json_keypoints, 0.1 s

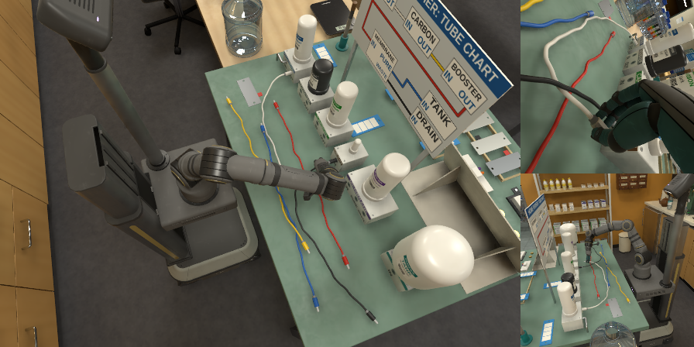R 471 -146 64, 26 0 -97, 15 99 4, 9, tips 13 30 103, 20 51 105, 5 51 104. Base. Camera 124 -493 1043, 14 39 -91, 94 -34 0
{"arm": {"points": [439.4, -146.1, 179.4, 468.5, -160.3, 62.9, 472.8, -131.6, 64.1], "thumb": [13.1, 29.6, 103.4], "index": [20.2, 51.3, 104.9], "middle": [5.5, 51.2, 104.4]}, "base": [0.0, 0.0, 0.000]}

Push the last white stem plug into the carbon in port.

{"arm": {"points": [435.7, -105.6, 185.4, 468.7, -109.2, 69.6, 470.4, -89.3, 71.2], "thumb": [15.0, 48.9, 95.3], "index": [18.3, 40.1, 100.9], "middle": [4.4, 41.9, 100.4]}}
